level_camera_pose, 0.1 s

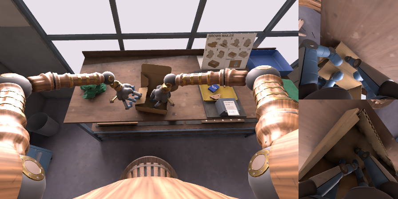R 57 879 513, -25 97 5, -96 -26 14, 0, tips 0 28 160, 35 6 190, -1 37 190, -33 3 190. L -108 858 506, 52 85 -8, -84 52 14, 11, tips 0 -4 177, 34 0 132, 0 -35 132, -34 0 132. Base. Head -2 59. Camera 909, 0 85 52, 100 0 0
R514720378475597505404474514000t500500500i500500500m500500500r500500500 L473715377552585492416552514011t500500500i500500500m500500500r500500500 B500500500 E500500

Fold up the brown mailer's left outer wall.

R514724378476597504404476514000t500501499i498496499m500498499r504490499 L474718377547588492413548515011t500500499
